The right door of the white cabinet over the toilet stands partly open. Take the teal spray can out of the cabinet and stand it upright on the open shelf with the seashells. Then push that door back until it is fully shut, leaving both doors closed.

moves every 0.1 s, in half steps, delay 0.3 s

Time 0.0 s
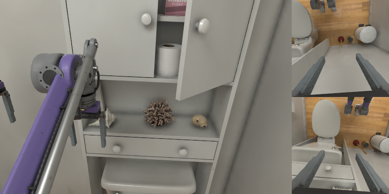C526 R461600366500600500400500503080e457568271 L373599395500600500400500503080e371589315

hold
R504498502503502498500
R509494507510504494500
R516488511517508490500
R524482513524514486500
R533478516529516483500
R535476516531516482500
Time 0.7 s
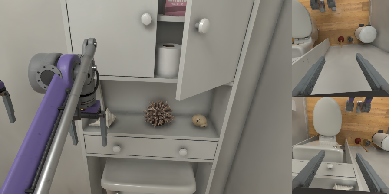C526 R462599367503600505400503505080e457568269 L373599395500600500400500503080e371589315

R537476515531516482500
R539476514529516483500
R540474516529516483500
R540472516531516482500
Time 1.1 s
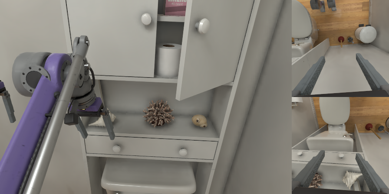C526 R469594370517596524403512519080e457567261 L373599395500600500400500503080e371589315

R541472515531516482500
R540472513531516482500
R540470513531516482500
R541470515532516483500
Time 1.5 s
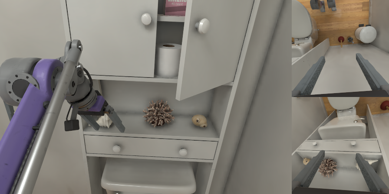C526 R477588374532585542408519534080e457566253 L373599395500600500400500503080e371589315

R541470515532514483500
R540470513532514483500
R540470513533514485500
R540468513533514485500
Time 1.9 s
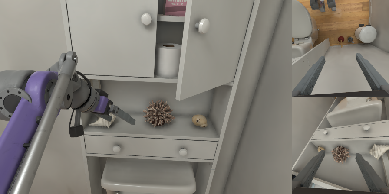C526 R486582377548569555415520549080e458567246 L373599395500600500400500503080e371589315

R540468513532514483500
R540468513533514485500
R540468513533512485500
R541468510532512483500
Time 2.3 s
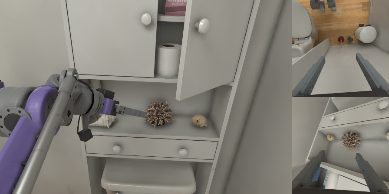C526 R495575380560548563423516561080e457567241 L373599395500600500400500503080e371589315

R541468510534512482500
R540468509535512484500
R534472506529508485500
R525480504519506489500
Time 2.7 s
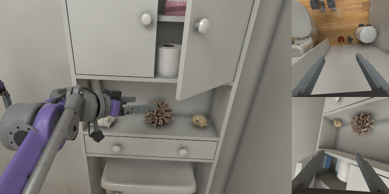C526 R504568383571525566430508571080e457568240 L373599395500600500400500503080e371589315

R514488501512504493500
hold
hold
hold
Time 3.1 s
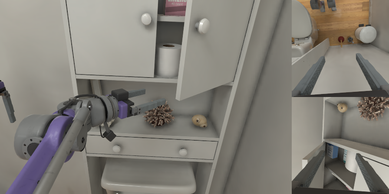C526 R510563384576506565435501576080e455568240 L373599395500600500400500503080e371589315

R501494502e500500500 L500494500e500490496
R501482502e501484502 L500482500e500466484
R499466503e500468500 L500466504e498412445
R499452503e500458500 L500450504e496362407
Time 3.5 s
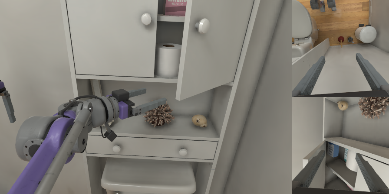C526 R510563384576504565435500576080e455568240 L373599395500600500400500503080e371589315

R500444500501500502500e499454503 L501442502e496330379
R500438500e499454503 L500438500503500501500e495322370
R500438500e499454503 L500440500e495314359
R501448502e499444498 L500450500
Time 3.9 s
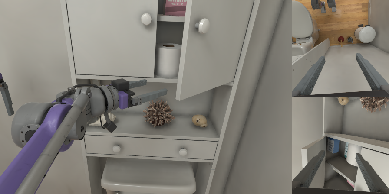C526 R510554384576504565435500576080e455560241 L373590395500600499400500503080e371589324

R501472502e498462497 L499474498
R501490497e500472496 L500494496
Re500474496
Re499472494
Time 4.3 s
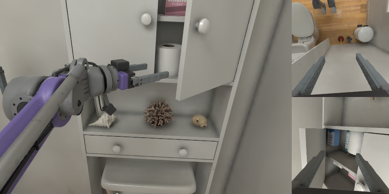C526 R510542385576505565435499576080e455551241 L373578396500600500400500503080e371579327

Re499472494
Re499472494
Re499472494 L499500498502500499500
Re499472494
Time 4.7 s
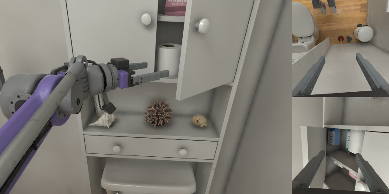C526 R510541384576505565435499576080e455551241 L373578395500600500400500503080e371578326

Re499472494
Re499472494
Re499472494
Re499472494
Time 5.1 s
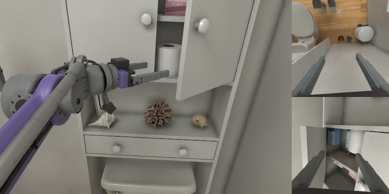C526 R510541384576505565435499576080e455551241 L373577395500600500400500503080e371578326

Re499472494
Re499472494
Re499472494
Re499472494
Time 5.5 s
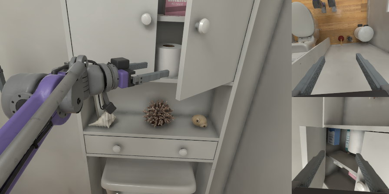C526 R510541384576505565435499576080e455551241 L373578395500600500400500503080e371577326

Re499472494
Re499472494
Re499472494
Re499472494
Re499472494
L500500500500500500500
hold
R504500500
R518500503498500501500
R534500506
R552502509498500504500
R561502505498500504500
R553500492498500504500
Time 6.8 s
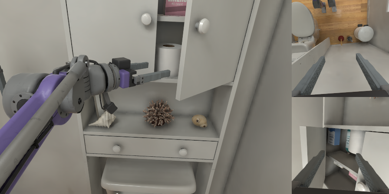C526 R512541384576505565435499576080e454551242 L373578395500600500400500503080e371577326

R541500475
R532500464500496500500
R529500459500490500500
R529500459498488501500
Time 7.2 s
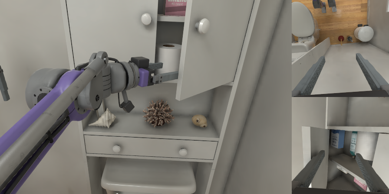C526 R523542385576508565435499576080e451550245 L373578396500600500400500503080e371577326

R530500461498488501500
R531500463498488501500
R532500464500488500500
R527500470500490500500
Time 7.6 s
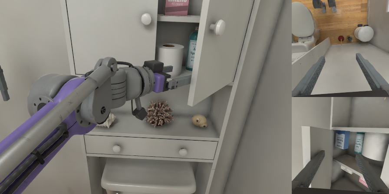C526 R530542377572509569431499572080e444552241 L373578395500600500400500503080e371577326

R518502480498494501500
R510500489
hold
R500500500500500500500
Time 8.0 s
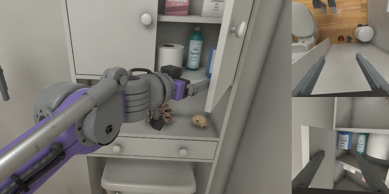C526 R537542370565509575425500566080e436554241 L373578395500600500400500503080e371577326

hold
R500498504
R500492519500498500500 L500502504
R500484535500496500500 L501506509
R499474557500494500500 L501512513
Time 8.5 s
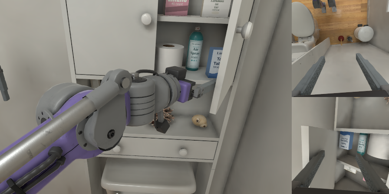C526 R538542368564510576424499565080e434554242 L373578396500600500400500503080e371577326

R499466573500492500500 L501516518
R498462583500490500500 L500520523
R497460585500490500500 L501522525
R498460587500490500500 L502526527
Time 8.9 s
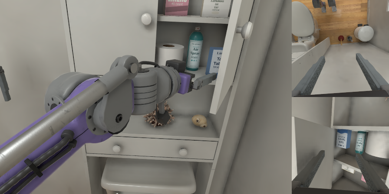C526 R538538375562510577422500563080e439552246 L373579397500600500400500503080e371578327

R499464589500490500500 L501526530
R505472587498488501500 L501528530
R511478584500484500500 L500528528
R519488582500482500500 L501526525
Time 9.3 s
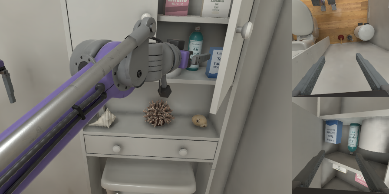C526 R538530393557510582418500557080e450549259 L374584402500600500400500503080e371580329

R524494579500482500500 L502524522
R530502573500482500500 L502520520
R529506564500484500500 L501518518
R523504547500486500500 L500512512
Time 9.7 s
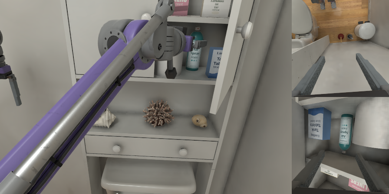C526 R540525412548511587412499548080e461551275 L374589408500600500400500503080e371583331

R514502531500490500500 L500508507
R505500513
hold
R500500500
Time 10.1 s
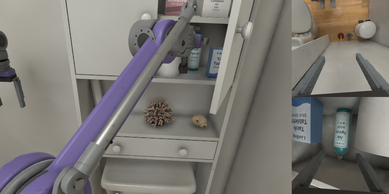C526 R546526426537512592407500537080e471556290 L374593412500600500400500503080e371585332

hold
R500502500e502500499 L500498500e500498500
R500504500e492484491 L501488502e499498510
Re486468485 L499478503e501504530
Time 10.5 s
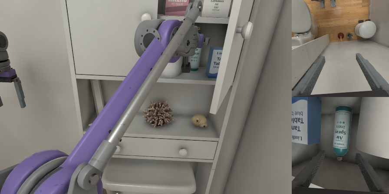C526 R546526427535512593407500536080e473557292 L374594412500600500400500503080e371585332

Re483456482 L499472503e504516546
R499502503e485462486 L500478504500500500500e502518543
R501498497e485456486 L500484500e502548571
R500496500e489466490 L500490496e502540555
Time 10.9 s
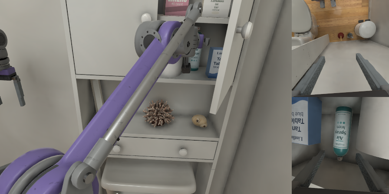C526 R546526427535511593407500536080e472554291 L374591412500600500400500503080e371583333

Re497494499 Le500526523
Re494482494 L501500490e499538538
Re488462491 Le502542562
hold
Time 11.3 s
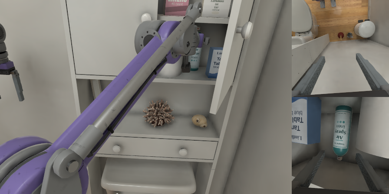C526 R546527429535512593407500536080e470550289 L374588413500600500400500503080e371583337

R499510517
R503510512500500500500
R509498511
R512502532502498499500
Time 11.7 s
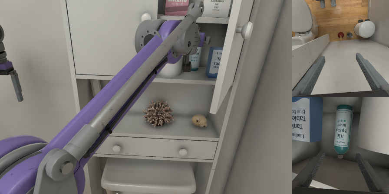C526 R546525428535511593407499536080e469547288 L374587412500600501400500503080e371588343

R513512557502498499496
R513514562502498499500
R515508549502498499494
R515502533
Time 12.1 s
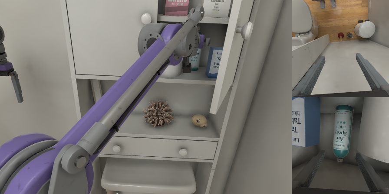C526 R548527431535511593406500535080e472549293 L374587411500600501400500503080e371588342

R515500529 L501498497
R509502523
hold
hold
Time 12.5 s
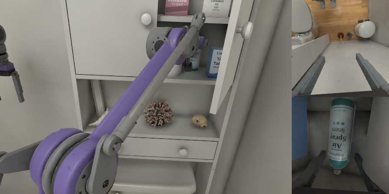C526 R551529443534510594406500534074e478555303 L374588412500600500400500503080e371589343

R498498497500500500460
R499498498500500500460
R501500502500500500460
R501500502500500500460
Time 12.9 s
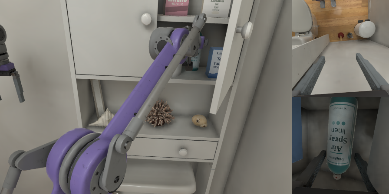C526 R552529446534510594406500534074e481558306 L374588412500600500400500503080e371588342

R500500500500500500460
R499500498500500500490
R500500500500500500490
R500500500500500500490
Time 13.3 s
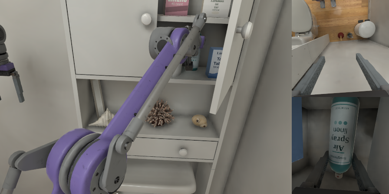C526 R552529446534510594406500534052e481558306 L374588412500600500400500503080e371588342

hold
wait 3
R499490494
R500484484500502500500
R497486460502506499500
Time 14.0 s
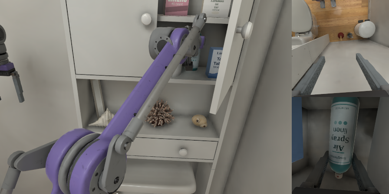C526 R552529446534510594406499534052e481558306 L374588412500600500400500503080e371588342

R494492436502508499500
R490496420502508499500
R487496412500506500500
R484498407501504502500
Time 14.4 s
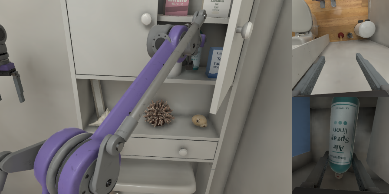C526 R552527440536509593407500537052e478555302 L374588413500600500400500503080e371588342

R481500402
R482504399500502500500
R481512402
R483542424
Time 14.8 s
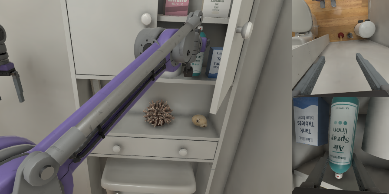C526 R549527421540508591408499540052e467546285 L374588412500600500400500503080e371588342

R488574449
R495596475
R498606492
R497608499
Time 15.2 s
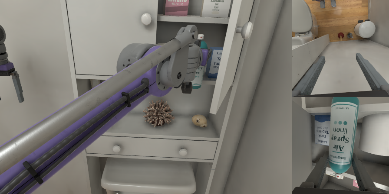C526 R545533402541508591409499541052e455543268 L374588412500600500400500503080e371588342

R497608499
R499606498
R499606498
R497604499
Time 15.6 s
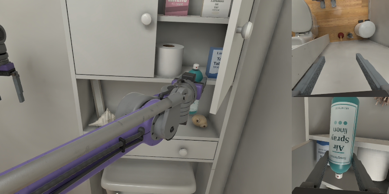C526 R544556400541508591409499541052e451543264 L374588412500600500400500503080e371588342

R497596499
R497574499
R499550498
R499524498
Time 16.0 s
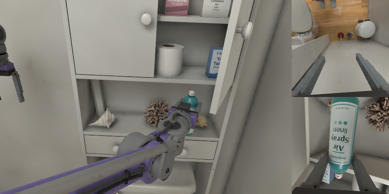C526 R544579400541508591409499541052e454543267 L374588412500600500400500503080e371588342

hold
hold
hold
R502500515
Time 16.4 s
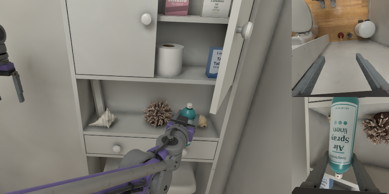C526 R544588399541508591409499541052e457543271 L374588412500600500400500503080e371588342

R506500534
R510500552
R513500565500498500500
R511500570
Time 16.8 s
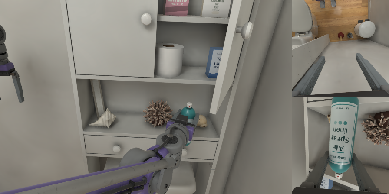C526 R544588401541508591409499541052e457543272 L374588412500600500400500503080e371588342

R513500569
R511502566
R510504557
R506510534
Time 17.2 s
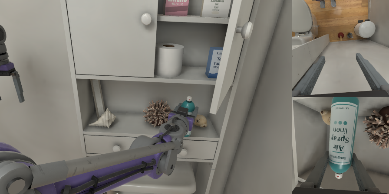C526 R547588415540508591408499540052e464544280 L374588412500600500400500503080e371588342

R502514511
R500512500
R499506498
R500502500
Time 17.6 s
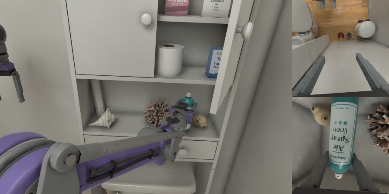C526 R549590425540508591408499540052e469547289 L374588412500600500400500503080e371588342

hold
hold
R500502500500500500524
hold
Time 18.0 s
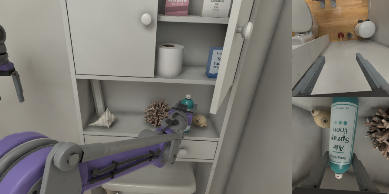C526 R549592425540509591408499540052e470548290 L374588412500600500400500503080e371588342

hold
hold
hold
hold
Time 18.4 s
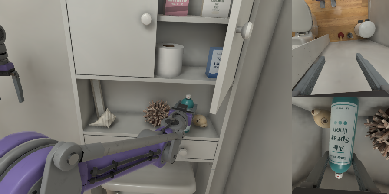C526 R548592425540509591408499540060e470548290 L374588412500600500400500503080e371588342

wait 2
R493498484
R484494465
R474490441
R468488423500500500495
